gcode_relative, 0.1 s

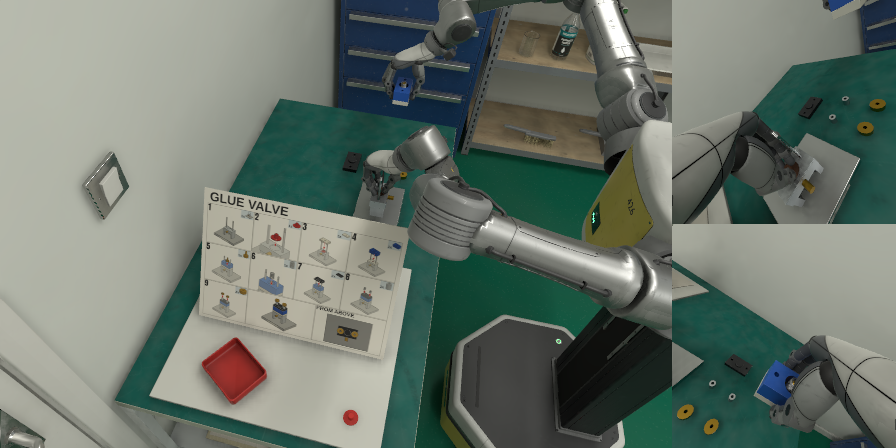R 605 -408 193, 0 9 -100, 100 0 0, 37, tips 14 23 134, 24 76 135, 7 77 135, -12 76 131. L 607 -139 91, 0 0 -100, -90 43 0, 3, tips 17 -39 134, 25 -59 135, 7 -59 136, -11 -53 132. Base. Camera 537 730 963, 13 -63 -77, -97 -23 2

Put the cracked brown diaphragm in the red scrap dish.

T1 G91 G1 X0.0 Y0.0 Z0.0 A0.0 B0.0 C0.0 S21.8
T1 M100 (thumb) -1.0 0.0 0.1
T2 G91 G1 X0.1 Y0.1 Z15.5 A0.0 B0.0 C0.0 S0.0
